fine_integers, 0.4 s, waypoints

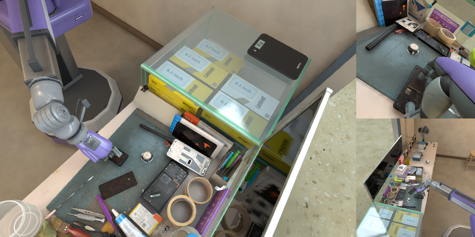R 668 -241 782, -10 18 -98, 99 12 -8, 29, tips 16 14 108, 16 81 108, 7 36 83, -9 30 75, -17 31 65. Camera 955 -372 1498, -20 47 -86, 80 59 13
66814,-24127,78155,-19577,-21984,-1005,2928,1583,1393,10766,1572,8080,10797,665,3562,8251,-864,3002,7459,-1747,3116,6489

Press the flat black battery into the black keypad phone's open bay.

66653,-24138,78191,-19540,-21933,-980,2950,1587,1310,10848,1565,8104,10723,665,3662,8651,-864,3102,7759,-1764,3211,7065
